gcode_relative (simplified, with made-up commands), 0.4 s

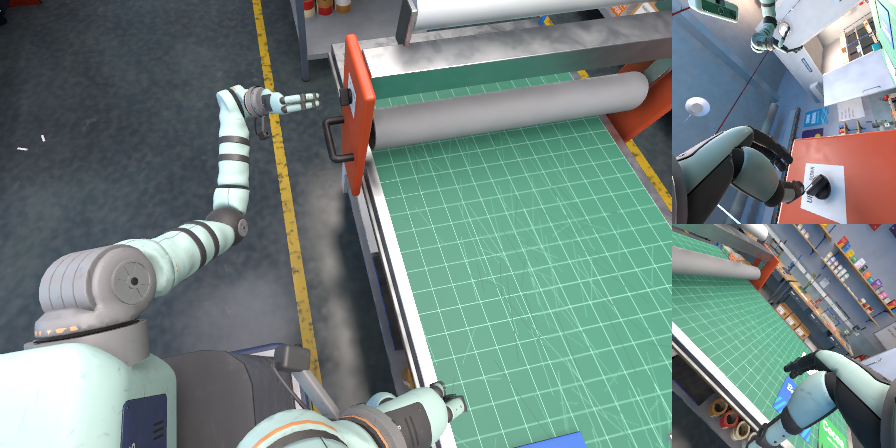R 404 37 1207, 0 0 -100, 100 0 0, 81, tips 13 -10 103, 18 89 104, 3 90 105. L 398 599 1082, 100 0 -2, -1 70 -72, 24, tips 13 -21 105, 18 -58 105, 4 -57 105. Camera 338 92 1606, 9 38 -92, 98 -19 1

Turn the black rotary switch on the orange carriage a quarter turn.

T2 G91 G1 X2.8 Y0.3 Z0.3 A0.5 B-1.0 C-0.3 S23.4
